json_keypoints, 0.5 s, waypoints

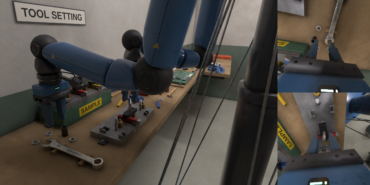R 310 31 112, 2 2 -100, -100 0 -2, 35. L 456 265 93, 0 0 -100, 0 100 0, 38. Base. Camera -16 622 375, 41 -85 -33, -89 -45 3
{"right": {"points": [308.2, 28.6, 231.8, 337.8, 31.4, 112.3, 282.5, 31.2, 111.3]}, "left": {"points": [456.0, 265.3, 213.3, 455.9, 294.0, 93.2, 456.0, 235.8, 93.4]}, "base": [0.0, 0.0, 0.000]}

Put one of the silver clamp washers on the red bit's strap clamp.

{"right": {"points": [317.3, -53.6, 264.9, 339.2, -41.8, 145.8, 299.1, -45.3, 144.9]}, "left": {"points": [516.3, 302.7, 179.9, 516.3, 331.8, 59.9, 516.4, 273.6, 59.9]}, "base": [0.1, -0.1, 0.000]}
